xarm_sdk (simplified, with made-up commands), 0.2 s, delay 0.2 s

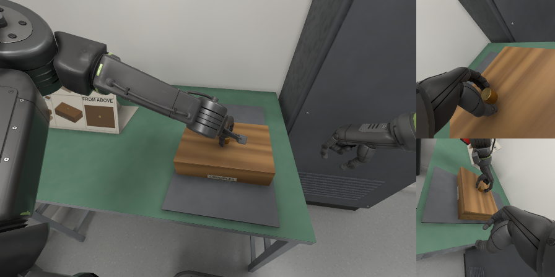R 400 -238 170, 0 0 -100, 64 77 0, 15, tips 13 20 104, 13 59 105, 6 36 62, -8 34 56, -18 33 49. L 507 14 98, 12 -3 -99, -96 23 -12, 39, tips 12 -14 105, 20 -66 105, 6 -65 105, -8 -34 52, -18 -34 47. Base. Camera 133 11 475, 69 11 -72, 15 -99 0
right.set_servo_cartesian([400.1, -237.5, 170.3, 179.8, -0.1, 140.3])
right.set_gripper_position(157)
right.move_thumb(12.7, 20.1, 104.2)
right.move_index(12.9, 58.9, 105.1)
right.move_middle(5.6, 36.4, 61.9)
right.move_ring(-8.5, 34.1, 55.6)
right.move_little(-18.4, 33.4, 49.3)
left.set_servo_cartesian([506.6, 14.0, 97.7, -173.1, -0.1, -103.7])
left.set_gripper_position(415)
left.move_thumb(12.5, -13.6, 104.7)
left.move_index(19.8, -65.7, 105.0)
left.move_middle(5.8, -65.4, 105.4)
left.move_ring(-8.3, -34.0, 52.0)
left.move_little(-18.4, -33.8, 46.9)
base.move(0.0, 0.0, 0.0)

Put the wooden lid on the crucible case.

right.set_servo_cartesian([400.1, -237.5, 170.4, 179.8, -0.1, 140.4])
right.set_gripper_position(155)
right.move_thumb(12.7, 20.2, 104.2)
right.move_index(13.1, 58.1, 104.6)
right.move_middle(5.6, 36.4, 62.0)
right.move_ring(-8.5, 34.0, 55.9)
right.move_little(-18.3, 33.5, 48.8)
left.set_servo_cartesian([506.5, 13.9, 113.0, -173.1, -0.1, -103.7])
left.set_gripper_position(425)
left.move_thumb(12.6, -13.2, 104.8)
left.move_index(19.7, -65.9, 105.0)
left.move_middle(5.8, -65.6, 105.4)
left.move_ring(-8.4, -33.9, 55.2)
left.move_little(-17.4, -32.3, 50.3)
